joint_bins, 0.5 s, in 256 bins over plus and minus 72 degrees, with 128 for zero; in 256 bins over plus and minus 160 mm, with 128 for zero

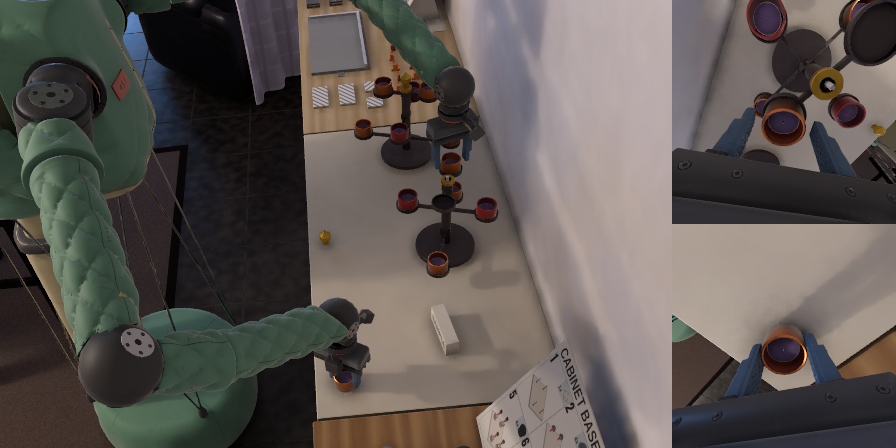R joints 77 73 -117 111 -111 55 -12, 593 -489 26, 0 0 -100, 85 -53 0, 47. L joints 89 16 -103 79 -89 76 -12, 891 -57 241, 0 0 -100, -97 -26 0, 65. Torso joints 848. Base. Camera 634 -1354 1397, -2 70 -72, 100 -6 -8

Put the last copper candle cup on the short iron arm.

130 130 129 131 129 131 127 86 131 132 129 140 128 130 146 115 128 128 128 128
